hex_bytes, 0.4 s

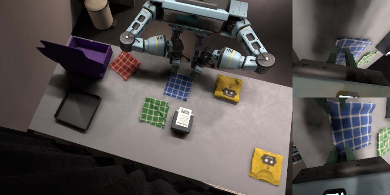R 153 1304 589, 3 89 -45, -23 -44 -87, 24. L 254 1303 553, -34 88 -34, -24 -43 -87, 25. Base. Camera 2142, -4 95 30, 100 4 0

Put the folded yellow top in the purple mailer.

8268356C397180B83AA237B582C6C497881B7B0A1F800800800
